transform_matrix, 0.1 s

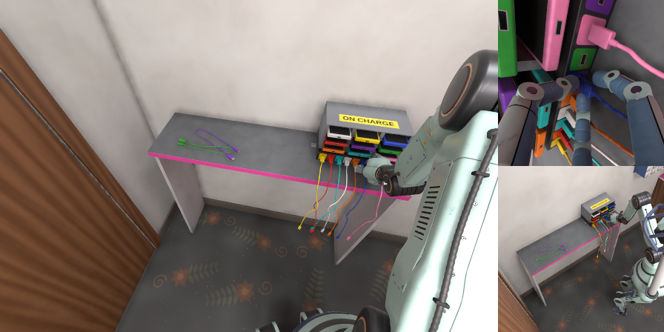R 452 -376 884, 70 -33 -63, -43 51 -74, 18, tips 0 -11 147, 18 13 150, -13 11 147. Base. Head -15 50. Camera 45 190 1524, 62 -17 -77, -26 -97 0
matrix: -0.573 -0.431 0.697 0.452 -0.792 0.511 -0.335 -0.376 -0.212 -0.743 -0.635 0.884; gripper: 0.018; thumb: 0.000 -0.011 0.147; index: 0.018 0.013 0.150; middle: -0.013 0.011 0.147
base: 0.000 0.000 0.000
head: -0.263 0.873

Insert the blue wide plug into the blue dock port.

matrix: -0.575 -0.426 0.698 0.456 -0.790 0.511 -0.339 -0.375 -0.212 -0.747 -0.630 0.883; gripper: 0.033; thumb: 0.000 -0.012 0.147; index: 0.022 0.019 0.146; middle: -0.031 0.003 0.144
